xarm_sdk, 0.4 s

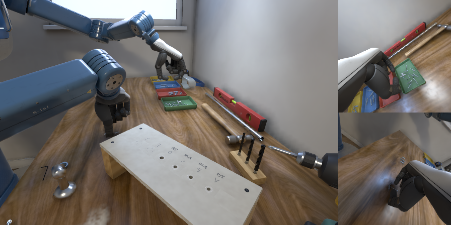R 549 -233 17, -1 0 -100, -4 100 0, 10, tips 24 45 154, 25 89 157, 9 62 105, -14 57 94, -30 56 84. L 827 -1 125, 0 -1 -100, -100 1 0, 10, tips 25 -44 154, 25 -89 157, 9 -62 105, -14 -57 94, -30 -55 84. Camera 640 -797 361, 20 87 -45, 98 -22 1
right.set_servo_cartesian([549.2, -232.9, 17.2, -180.0, -0.4, -177.8])
right.set_gripper_position(61)
right.move_thumb(24.3, 44.6, 154.5)
right.move_index(25.0, 89.4, 156.9)
right.move_middle(8.8, 61.8, 105.0)
right.move_ring(-14.0, 57.1, 93.9)
right.move_little(-30.4, 55.7, 84.4)
left.set_servo_cartesian([827.0, -0.9, 124.7, 179.8, -0.4, -90.6])
left.set_gripper_position(61)
left.move_thumb(24.5, -44.3, 154.3)
left.move_index(25.2, -88.8, 157.0)
left.move_middle(9.0, -61.8, 105.4)
left.move_ring(-13.8, -57.2, 93.9)
left.move_little(-29.9, -55.1, 84.3)

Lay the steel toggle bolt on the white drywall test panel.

right.set_servo_cartesian([549.0, -230.8, 13.4, -180.0, -0.4, -177.8])
right.move_thumb(24.2, 45.2, 153.7)
right.move_index(24.2, 88.9, 156.4)
right.move_middle(8.6, 62.3, 104.9)
right.move_ring(-14.1, 57.2, 93.5)
right.move_little(-30.0, 55.8, 84.4)
left.set_servo_cartesian([827.1, -0.9, 124.6, 179.8, -0.4, -90.6])
left.set_gripper_position(63)
left.move_index(25.2, -88.6, 156.9)
left.move_middle(9.0, -61.9, 105.6)
left.move_ring(-13.8, -57.3, 93.3)
left.move_little(-29.5, -55.0, 84.3)
